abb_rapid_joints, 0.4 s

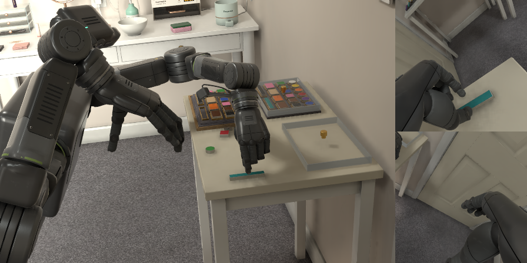R joints 164 75 -78 119 -72 112 -133, 368 -329 263, 0 0 -100, 100 0 0, 96, tips 15 -12 123, 21 106 124, 4 106 125, -13 107 122, -28 104 102. L joints 116 21 -84 83 109 -63 -25, 573 -48 36, 0 -2 -100, -7 100 -2, 9, tips 15 -30 124, 15 -64 126, 6 -43 74, -10 -40 66, -21 -39 60. Torso joints 73. Base. Camera 478 -1168 684, -1 90 -44, 100 -2 -8
T_ROB_R: MoveAbsJ [164.2,75.4,-78.0,118.9,-72.2,111.7,-132.6], vmax, fine, tool0;
T_ROB_R: g_MoveTo 96.0;
T_ROB_R: Set_thumb [14.9,-12.0,123.1];
T_ROB_R: Set_index [21.1,105.6,124.2];
T_ROB_R: Set_middle [3.9,106.3,125.3];
T_ROB_R: Set_ring [-12.5,106.7,121.6];
T_ROB_R: Set_little [-28.2,104.3,102.2];
T_ROB_L: MoveAbsJ [115.9,20.7,-84.1,83.4,108.9,-62.7,-25.3], vmax, fine, tool0;
T_ROB_L: g_MoveTo 8.9;
T_ROB_L: Set_thumb [14.6,-29.8,124.5];
T_ROB_L: Set_index [15.0,-63.8,125.8];
T_ROB_L: Set_middle [6.3,-43.5,74.3];
T_ROB_L: Set_ring [-9.6,-40.1,66.0];
T_ROB_L: Set_little [-20.9,-39.0,59.7];
Set_torso [72.6];
Set_base [0.0,0.0,0.0];

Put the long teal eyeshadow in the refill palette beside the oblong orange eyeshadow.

T_ROB_L: MoveAbsJ [115.9,21.1,-84.0,83.7,108.9,-62.8,-25.3], vmax, fine, tool0;
T_ROB_L: Set_thumb [14.6,-29.3,124.4];
T_ROB_L: Set_index [14.8,-63.6,125.8];
T_ROB_L: Set_middle [6.2,-43.5,74.4];
T_ROB_L: Set_ring [-9.7,-40.2,65.5];
T_ROB_L: Set_little [-20.7,-39.0,59.7];
Set_base [0.0,0.2,0.0];
